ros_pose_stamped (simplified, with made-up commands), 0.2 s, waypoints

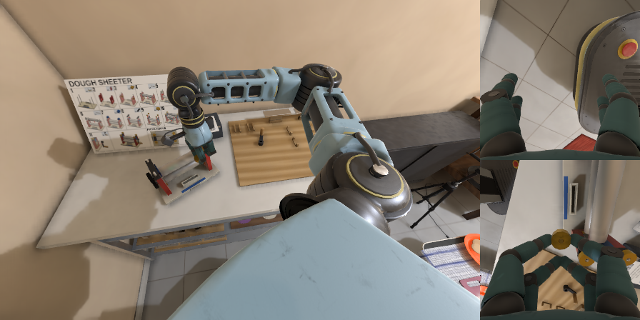R 426 -202 961, 0 -1 -100, 99 -11 0, 19, tips 19 -16 129, 19 19 130, -19 6 130, -19 -4 130. L 93 290 374, 0 0 -100, 0 -100 0, 112, tips 19 66 131, 19 -66 131, -19 -66 131, -19 66 131. Base. Head -44 52. Camera 106 -53 1355, 44 -43 -78, -70 -72 0
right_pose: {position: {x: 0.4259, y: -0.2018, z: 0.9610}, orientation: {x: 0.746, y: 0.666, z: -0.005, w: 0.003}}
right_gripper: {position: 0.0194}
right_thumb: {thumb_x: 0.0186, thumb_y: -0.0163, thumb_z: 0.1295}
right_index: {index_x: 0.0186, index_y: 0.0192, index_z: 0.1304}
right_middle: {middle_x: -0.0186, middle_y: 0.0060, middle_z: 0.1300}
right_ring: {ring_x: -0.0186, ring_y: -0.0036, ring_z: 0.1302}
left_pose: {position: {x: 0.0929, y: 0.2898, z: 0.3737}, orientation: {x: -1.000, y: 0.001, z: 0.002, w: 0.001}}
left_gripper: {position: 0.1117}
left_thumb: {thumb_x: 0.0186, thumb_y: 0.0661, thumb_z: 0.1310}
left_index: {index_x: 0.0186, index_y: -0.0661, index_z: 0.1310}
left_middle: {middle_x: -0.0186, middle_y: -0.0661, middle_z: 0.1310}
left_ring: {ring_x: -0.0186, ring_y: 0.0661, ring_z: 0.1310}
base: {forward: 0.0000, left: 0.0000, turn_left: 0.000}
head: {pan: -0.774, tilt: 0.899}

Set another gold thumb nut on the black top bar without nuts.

right_pose: {position: {x: 0.4610, y: -0.1370, z: 0.9824}, orientation: {x: 0.701, y: 0.713, z: -0.001, w: 0.002}}
right_gripper: {position: 0.0049}
right_thumb: {thumb_x: 0.0185, thumb_y: 0.0042, thumb_z: 0.1198}
right_index: {index_x: 0.0186, index_y: -0.0148, index_z: 0.1115}
right_middle: {middle_x: -0.0186, middle_y: -0.0249, middle_z: 0.1076}
right_ring: {ring_x: -0.0186, ring_y: 0.0280, ring_z: 0.1068}
left_pose: {position: {x: 0.0928, y: 0.2900, z: 0.3737}, orientation: {x: -1.000, y: 0.001, z: 0.001, w: 0.001}}
